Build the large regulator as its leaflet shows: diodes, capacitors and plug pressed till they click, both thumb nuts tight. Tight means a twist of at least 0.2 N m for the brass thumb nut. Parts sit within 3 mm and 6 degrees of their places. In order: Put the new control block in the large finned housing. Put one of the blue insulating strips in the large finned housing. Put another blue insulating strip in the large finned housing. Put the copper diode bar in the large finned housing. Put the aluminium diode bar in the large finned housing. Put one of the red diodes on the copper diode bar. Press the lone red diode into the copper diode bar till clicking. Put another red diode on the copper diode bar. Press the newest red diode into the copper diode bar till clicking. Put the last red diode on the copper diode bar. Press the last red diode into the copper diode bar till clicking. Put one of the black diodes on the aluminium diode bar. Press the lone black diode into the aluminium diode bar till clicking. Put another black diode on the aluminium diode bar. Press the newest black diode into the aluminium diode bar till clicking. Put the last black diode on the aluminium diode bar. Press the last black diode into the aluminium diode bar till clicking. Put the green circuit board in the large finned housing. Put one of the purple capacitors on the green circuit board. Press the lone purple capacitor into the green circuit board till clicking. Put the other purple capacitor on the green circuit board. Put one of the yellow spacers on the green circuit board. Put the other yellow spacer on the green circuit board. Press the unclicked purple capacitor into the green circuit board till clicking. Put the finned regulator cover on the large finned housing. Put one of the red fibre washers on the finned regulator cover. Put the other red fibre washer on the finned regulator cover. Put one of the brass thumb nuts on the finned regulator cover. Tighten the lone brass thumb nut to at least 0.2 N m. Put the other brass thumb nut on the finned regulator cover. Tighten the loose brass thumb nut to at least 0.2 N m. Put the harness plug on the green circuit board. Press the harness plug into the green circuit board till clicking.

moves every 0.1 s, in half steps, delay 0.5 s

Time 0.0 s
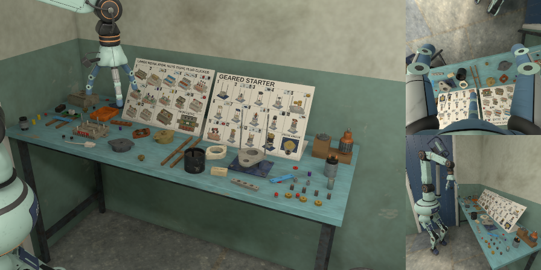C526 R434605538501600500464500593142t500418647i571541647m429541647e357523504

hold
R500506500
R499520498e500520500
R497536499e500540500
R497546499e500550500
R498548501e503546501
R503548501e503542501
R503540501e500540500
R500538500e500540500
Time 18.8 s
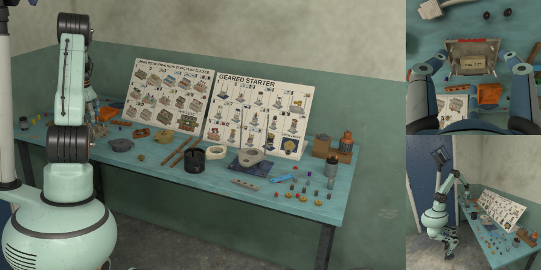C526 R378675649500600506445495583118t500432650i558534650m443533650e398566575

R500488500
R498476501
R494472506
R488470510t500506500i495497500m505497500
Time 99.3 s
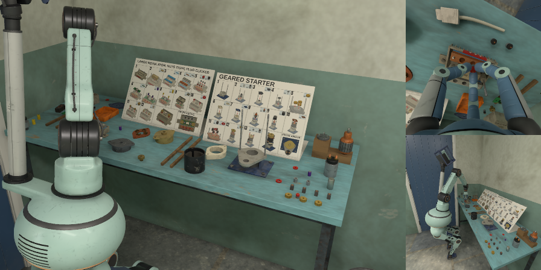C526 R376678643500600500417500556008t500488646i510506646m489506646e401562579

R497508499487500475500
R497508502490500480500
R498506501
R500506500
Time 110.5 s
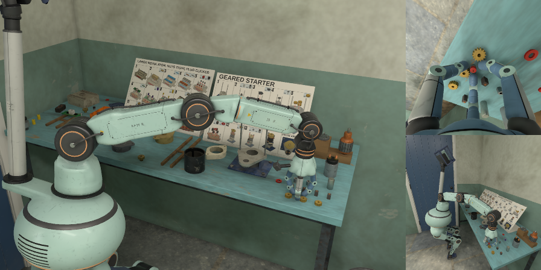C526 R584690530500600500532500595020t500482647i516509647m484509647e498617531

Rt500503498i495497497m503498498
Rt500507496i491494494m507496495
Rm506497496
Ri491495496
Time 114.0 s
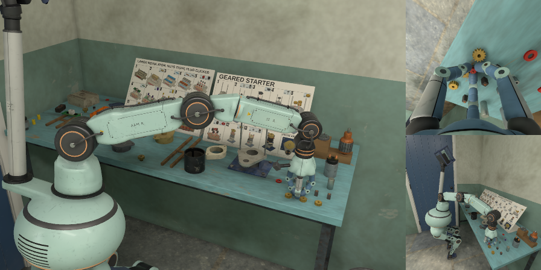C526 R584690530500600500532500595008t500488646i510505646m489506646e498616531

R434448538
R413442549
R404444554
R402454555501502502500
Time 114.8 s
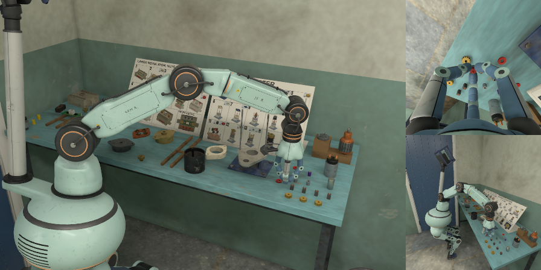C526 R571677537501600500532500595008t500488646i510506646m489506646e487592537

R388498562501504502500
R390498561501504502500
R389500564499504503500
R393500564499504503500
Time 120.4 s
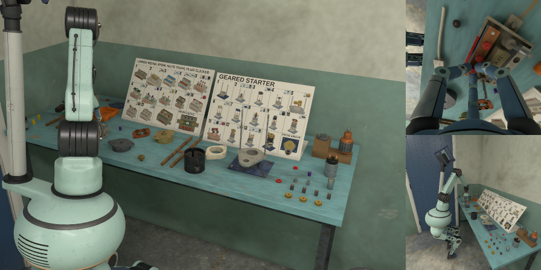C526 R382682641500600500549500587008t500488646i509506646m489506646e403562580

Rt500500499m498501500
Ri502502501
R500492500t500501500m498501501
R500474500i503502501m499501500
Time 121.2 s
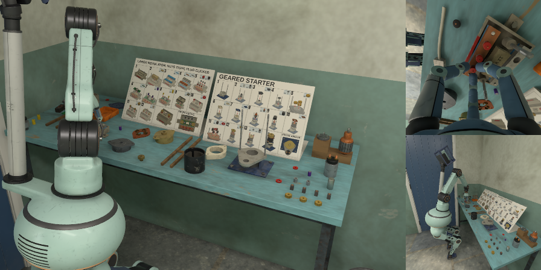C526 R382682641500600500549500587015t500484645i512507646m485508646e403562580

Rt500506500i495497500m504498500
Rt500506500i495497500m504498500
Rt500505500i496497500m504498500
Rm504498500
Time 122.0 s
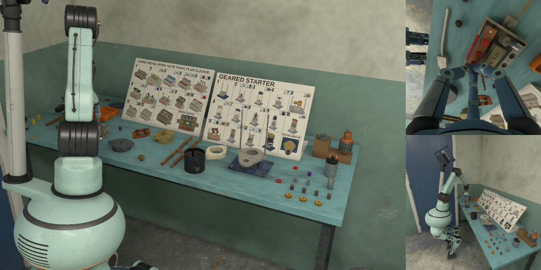C526 R382677641500600500549500587001t500492647i507504648m491505647e404560577

R500514500t500506497i492495495m506497496
R502520499t500507497i490494495m506496497
R502520499m505496497
R503520501
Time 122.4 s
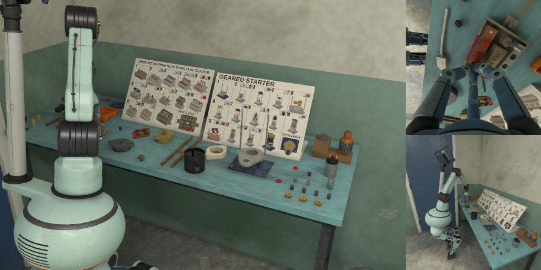C526 R382679641500600500549500587000t500493648i506504648m493504647e404561578

hold
hold
R493502500499498498500t500503499i495497497m502498499
R479488497499494498500t500500499i499500500m500499500
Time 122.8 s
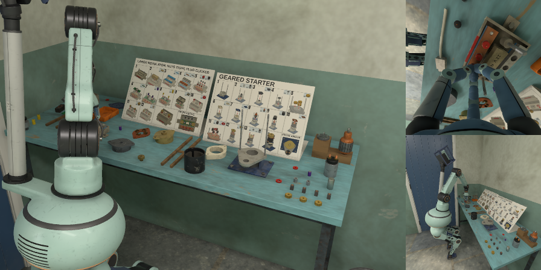C526 R382680641500600501549500587000t500496646i505504648m496503645e404561579

R446492494500486500500t500497500i502501500m498501500
R413500490501478502500t500487500i512506499m489506499
R392512486498474501500t500486500i512506498m494503495
R387524487499474503500t500488500i510505499m509494492
R406534491499478506500m529484491
R432536494500486507500i502500500m553474492
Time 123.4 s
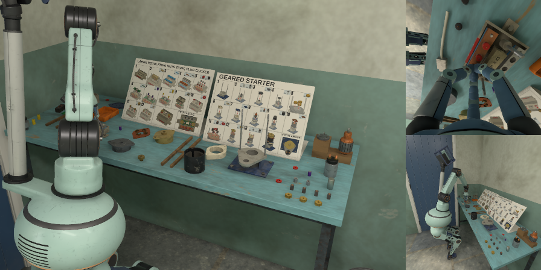C526 R380679640500600500547500588000t500495647i505504648m493505647e403561578

R456526495m557472491
Rm518492498
R502500499499498503500m502500504
Rm496503506
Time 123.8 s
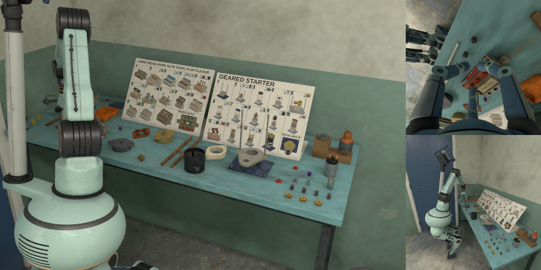C526 R362679638503600500531499595057t500482647i515510647m435532647e395563580

hold
R500502500m498501502
R503510501
R502520499
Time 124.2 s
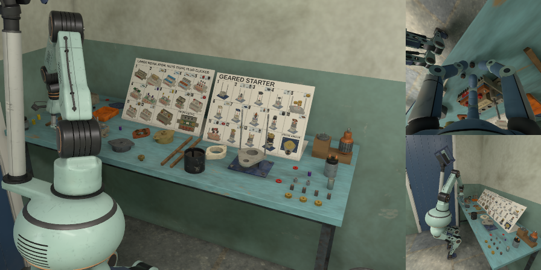C526 R353684637500600500525500597020t500480647i517510647m487507640e390566582

R502526499
R502524499
R500514500
hold
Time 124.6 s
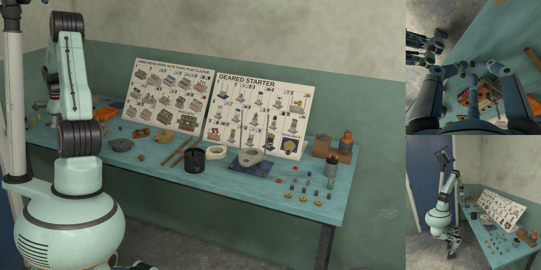C526 R353685637500600500524500597023t500480647i517510647m483509646e390566583

R500500500
Rt500505500i495497500m505497500
hold
Rt500505500i495497500m505497500
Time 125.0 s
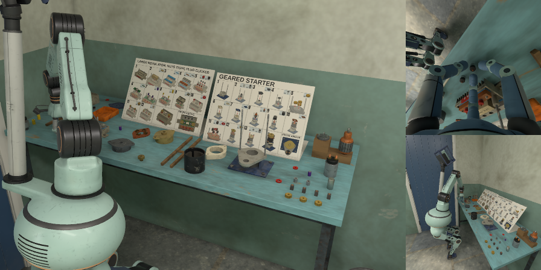C526 R353689637500600500524500597024t500480647i517510647m483510647e389568585

Rt500505500i495497500m506497500
Rt500505500i495497500m505497500
Rt500505500i495497499m506497499
Rt500502498i496498497m504497497
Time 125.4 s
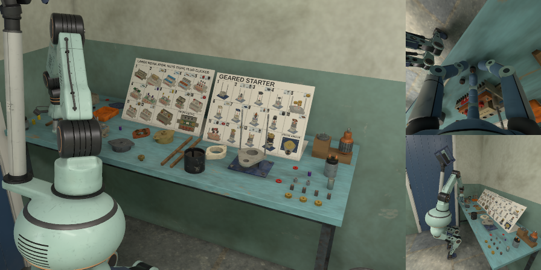C526 R353690637500600500524500597020t500482647i515509647m485509647e389568585

R500502500t500505497i492496495m509495495
Rt500508495i489494493m511493493
Ri490494494
Rm510494494
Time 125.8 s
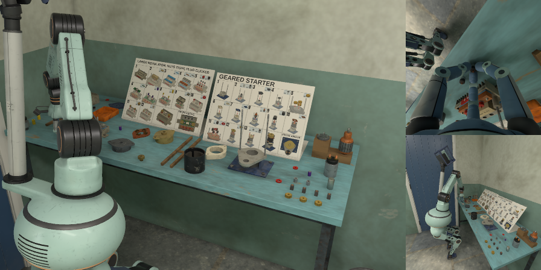C526 R353690637500600500524500597010t500487647i511506648m489506648e389568585

hold
hold
R500480500
R501458502
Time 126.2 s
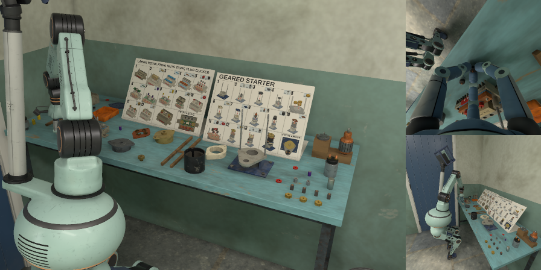C526 R353690637500600500524500597008t500487646i510506647m490506647e389568585

R507430507
R511408514
R520408520500492500500
R526424526500482500500
R534452535500460500500
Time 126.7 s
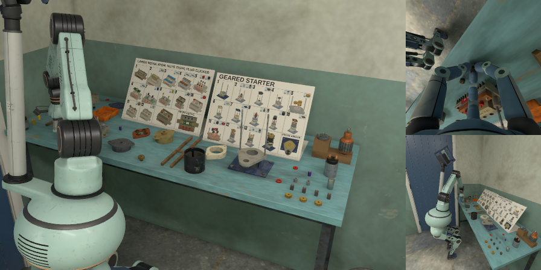C526 R353688637500600500524500597008t500487646i510506646m490506647e389567584

R540478543499438498500
R546494549499430498500
R548500550500428500500
R548502550500426500500
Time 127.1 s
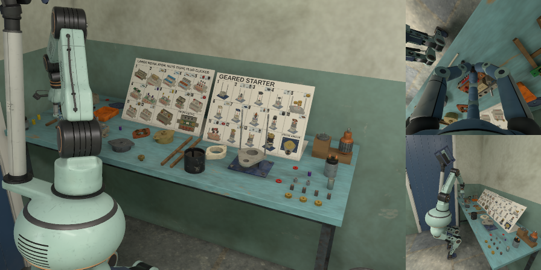C526 R356671639500600501522500598008t500487646i510506646m490506647e394561578

R546506546500430500500
R541534542500450500500
R534562535502474499500
R521570522502488499500
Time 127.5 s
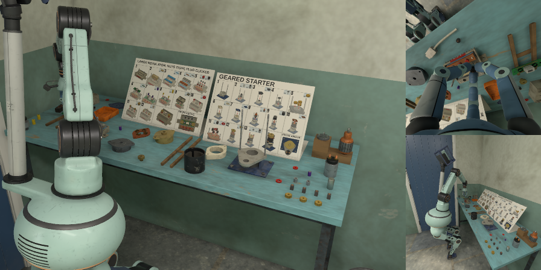C526 R364664648500600500482500598008t500487646i510506646m490506647e397562579

R509558511
R502532503
R500512500
hold
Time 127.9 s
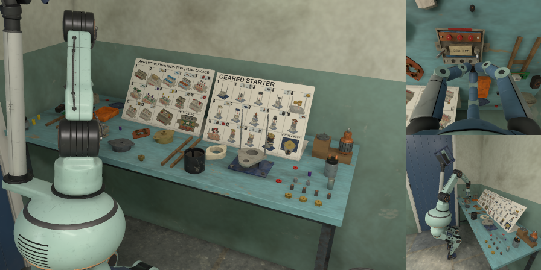C526 R373665658499600500441500581008t500487646i510506646m490506647e400567585

hold
R502502499495500515500
R502504499491500527500
R503506501494500520500
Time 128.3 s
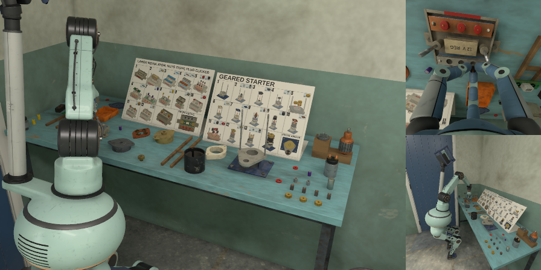C526 R377679662500600500434500575008t500487646i510506646m490506647e399572591

R501506502
R500504500
R501502502
R506502501
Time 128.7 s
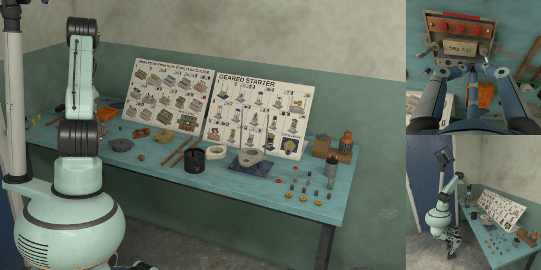C526 R377679662498600500434499575008t500487646i510506646m490506647e400572592

R507502503
R503500505500500496500i491494495
R499500506502500492500
R496502500503500491500
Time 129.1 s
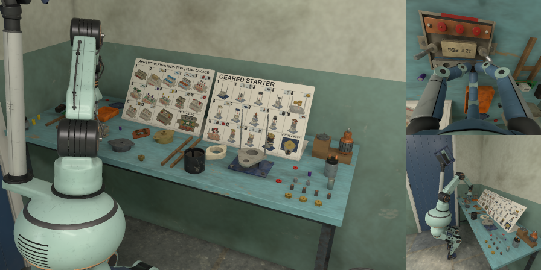C526 R377681662487599496435494575008t500487646i510506646m490506647e403573593

R497502495503500491500
R497500492503500491500
R496500491503500491500
R497502495502500492500
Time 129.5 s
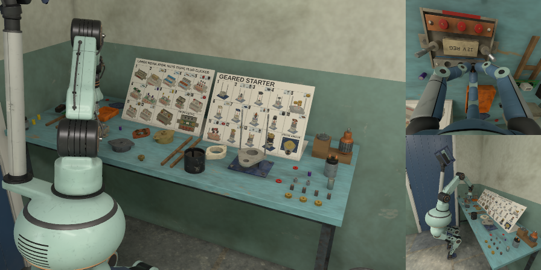C526 R378681662487599496435495575008t500487646i510506646m490506647e403574593

R497502499503500493500
R497504502
R499502503501500497500
R499502503
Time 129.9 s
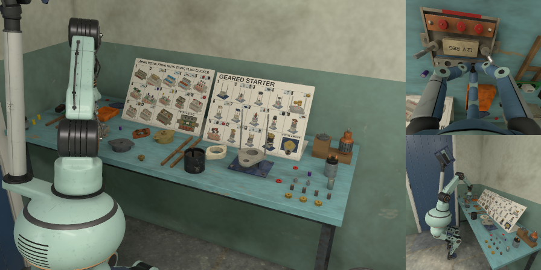C526 R377681662495600498434498575008t500487646i511505647m490506647e401573592

hold
hold
hold
Rt500504498i495497497m505496497
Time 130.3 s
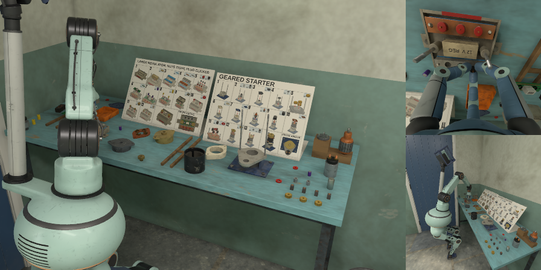C526 R377681661500600500434499575008t500487646i511505647m490506647e399572592

Rt500499500i499500500m501500500
Rt500498500i502501500m498501500
Rt500496500i504502500m496502500
Rt500495500i505503500m494504500
Ri504503500m495503500
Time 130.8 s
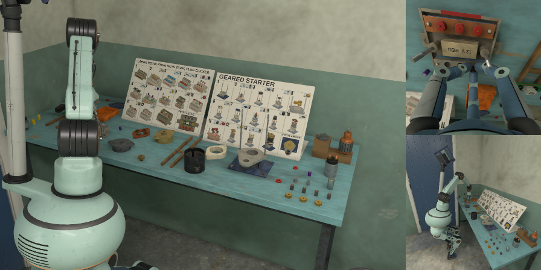C526 R377682662500600500434500575008t500487646i511505647m490506647e399573592

Rt500499500
hold
R502490499
R502474499
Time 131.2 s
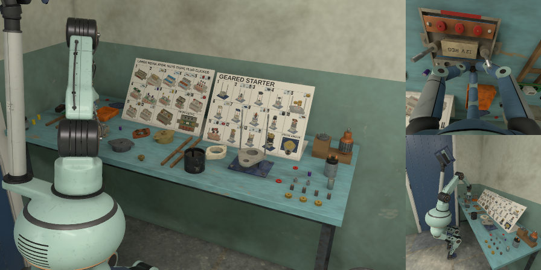C526 R377682662500600500434500575013t500485647i512506647m488507647e399573592

R502472499t500505500i495498500m505497500
hold
Rt500505500i495497500m505497500
Rt500505500i495497500m506497499
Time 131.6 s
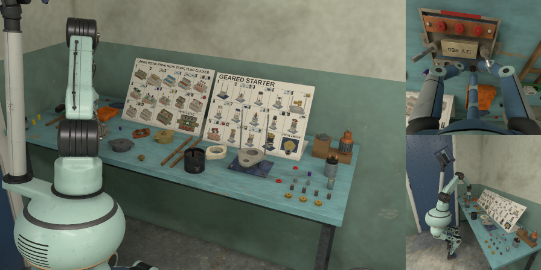C526 R377682662500600500434500575021t500481647i516509647m484510647e399573592

Rt500505500i495497500m506497499
Rt500505500i495497500m505497500
Rt500505500i495497500m504497500
Rt500505500i495497500m504497500
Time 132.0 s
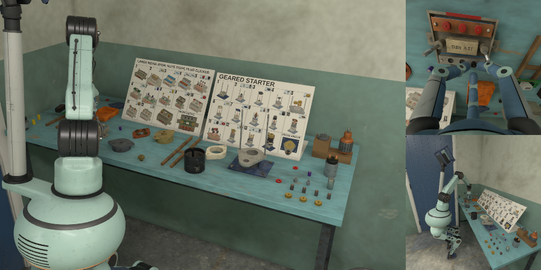C526 R377677662500600500434500575013t500486647i513508647m487508647e400571590

R500502500t500504498i494497497m505497497
R500508500t500505497i493496496m507496496
R500514500t500506497i493495495
R500516500i493496496m507496497
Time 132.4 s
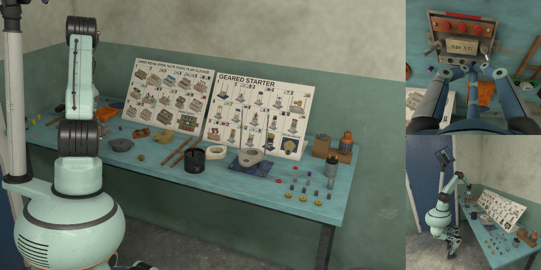C526 R377677662500600500434500575002t500491647i508505647m493505647e400571590

R500514500t500505498
R500518500t500505498i493496497m507496497
R499522498
Ri493496496m507496496
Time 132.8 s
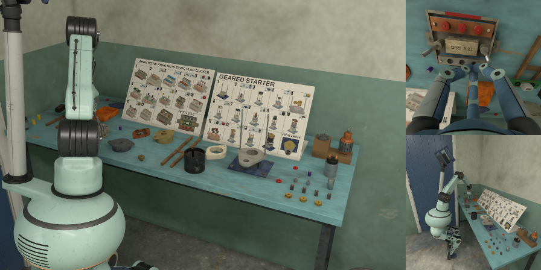C526 R377678662500600500434500575000t500493647i506504648m494504647e399571591

hold
hold
R498490497
R496460491498502501500t500504498i494497497m504496497
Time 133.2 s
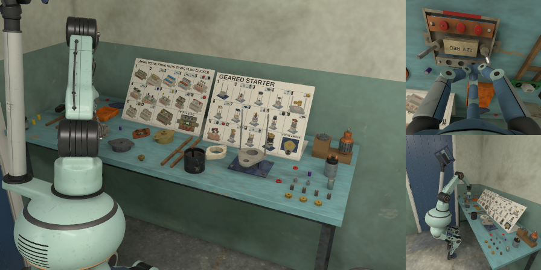C526 R377680662500600501434499575000t500495646i504502646m496503646e399572591

R489438479498512501500t500502499i497499499m501498499
R483436466500526500500t500494500i504503500m494502500
R480458461500546500500t500487500i511507499m487506500
R479486459500564500500
R477498460499572498500t500491500i508506500
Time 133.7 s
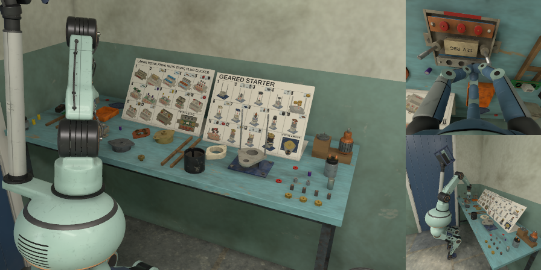C526 R377679661500600501434500575000t500495647i506502647m497503646e399571591

R477500460500574500500m496502500
R479500459500574500500
R480500458498572501500
R479500459498572501500
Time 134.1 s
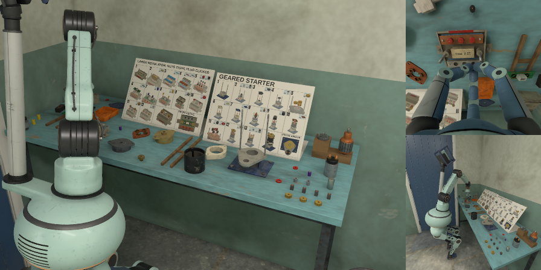C526 R374667655500600501451499587006t500489647i510504647m491506647e400564583

R479506459500570500500
R481532462500554500500
R481560467500534500500
R487576475498516501500
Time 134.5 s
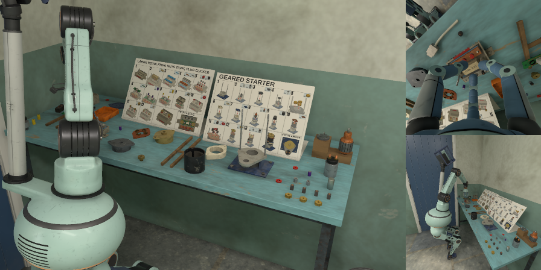C526 R369667646500600501504499600024t500480647i517510647m483510647e399561578

R493574485
R497546492
R501516497
hold
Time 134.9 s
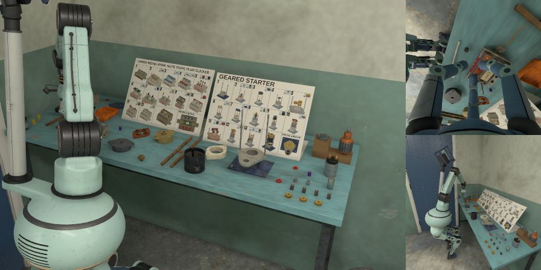C526 R365670637500600501550499587024t500480647i518510647m483510647e399559574

R500500500
R498502501
R500510500
R502520499
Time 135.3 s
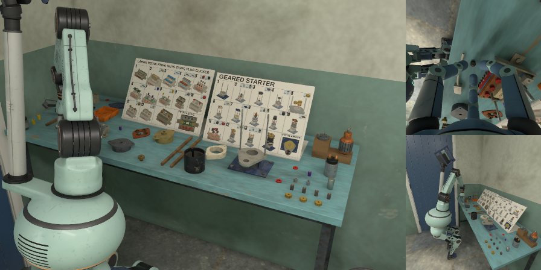C526 R363684633500600500556500583024t500480647i518510647m483510647e395563579

R502526499
R502524499
R500514500
R500506500
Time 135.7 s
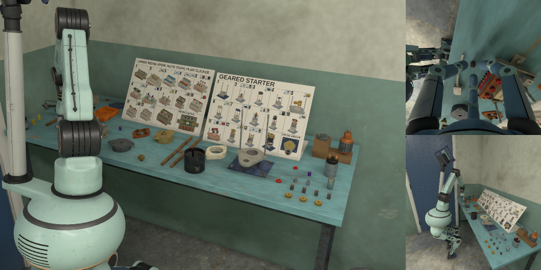C526 R363685633500600500556500583024t500480647i518510647m483510647e395563580

hold
Rt500506500i495497500m504497500
hold
Rt500506500i495497500m505497500
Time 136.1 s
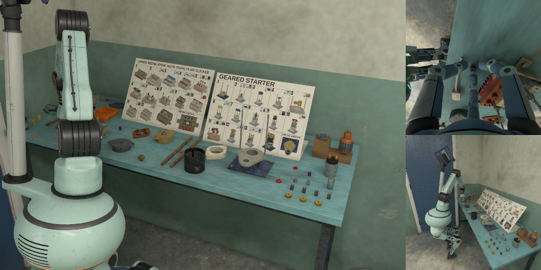C526 R363690633500600500556500583024t500480647i518510647m483510647e394565582

Rt500506500i495497500m505498500
Rt500506500i495497500m505498500
Rt500506500i495497500m505497500
Rt500503498i496498498m504498498
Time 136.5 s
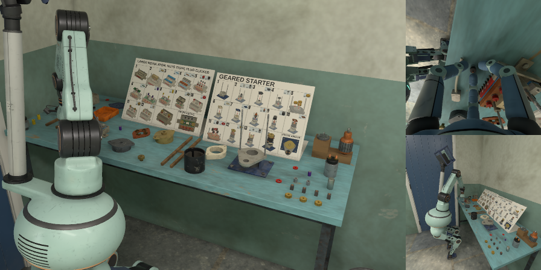C526 R363690633500600500556500583020t500482647i516509647m484509647e394565582

Rt500506496i492495495m508495495
Rt500508494i489493492m511493492
Ri489494493m510494493
Rt500508496i490495494m510494494
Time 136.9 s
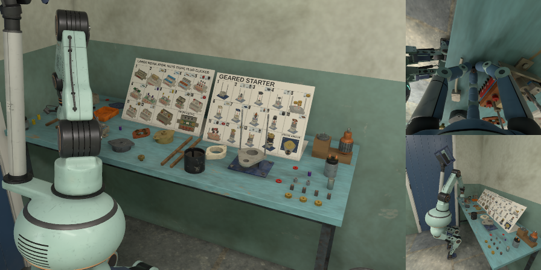C526 R363690633500600500556500583010t500488648i511507648m488507648e394565582

hold
hold
R500484500
R500468500
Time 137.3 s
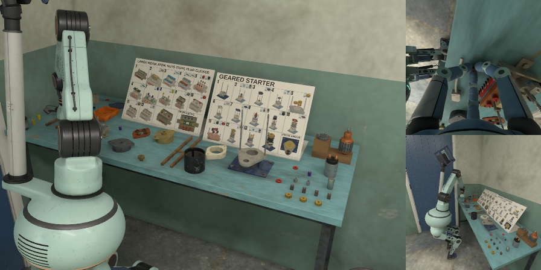C526 R363690633500600500556500583008t500489647i510506647m489506647e394565582

R500456500
R500452500
R498468501
R498488501
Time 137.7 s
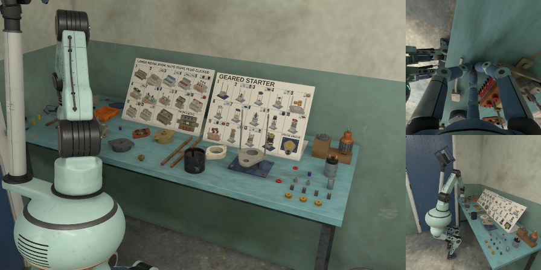C526 R363690633500600500556500583008t500489646i510506647m489506646e394565582

hold
hold
hold
B501504500
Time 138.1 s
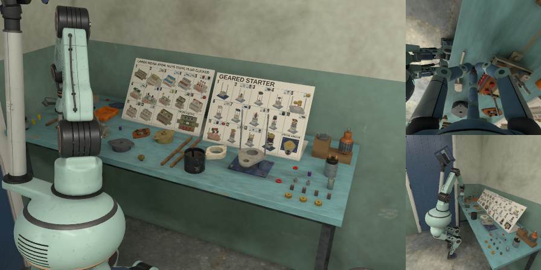C526 R363680633500600500556500583008t500489646i510506647m489506646e396561578

B504512500
B506520500
R498502504 B508526500
B509529500
B509530501
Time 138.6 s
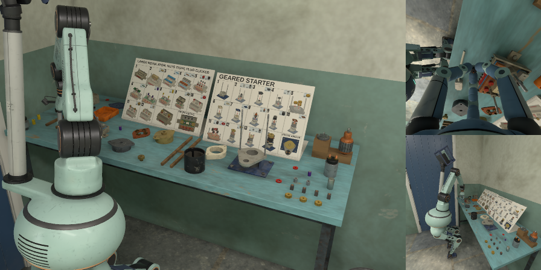C526 R363680633500600500556500583008t500489646i510506647m489506646e396561577

B509528501
B508524500
B505518500
B503510500
